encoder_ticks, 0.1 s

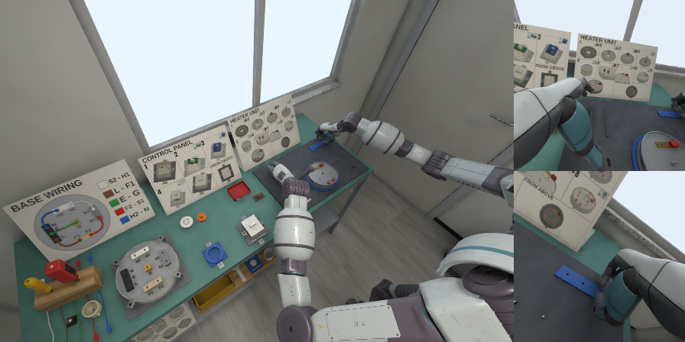R joints 51 31 -36 75 31 -62 23, 849 -287 22, 0 -1 -100, 100 1 0, 6, tips 24 40 134, 26 77 136, 9 55 93. L joints 38 41 -36 110 35 -54 72, 711 122 129, 16 -62 -77, -97 -25 0, 119, tips 21 42 132, 30 -157 133, 6 -157 134. Torso joints 553. Base. Camera 242 690 1034, 49 -39 -78, -58 -81 3
2629,2406,1635,2907,2402,1337,2313,6,24,40,134,26,77,136,9,55,93,2479,2517,1639,3294,2451,1431,2871,119,21,42,132,30,-157,133,6,-157,134,553,0,0,2048

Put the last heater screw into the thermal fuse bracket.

2629,2406,1635,2907,2401,1337,2313,0,24,44,134,26,72,136,9,55,93,2479,2517,1639,3294,2451,1431,2871,119,22,42,132,30,-157,133,6,-157,134,553,0,0,2048
